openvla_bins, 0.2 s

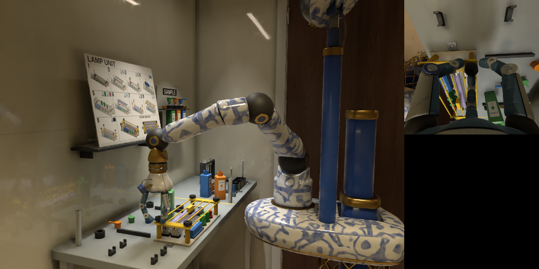R -139 267 1025, 1 100 9, -59 -7 81, 33, tips 0 -25 146, 21 12 146, -21 12 146. Base. Camera 430, 0 -100 -8

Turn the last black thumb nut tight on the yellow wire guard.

128 128 128 128 39 122 60 128 128 128 128 128 128 128 128 128 128 128 128
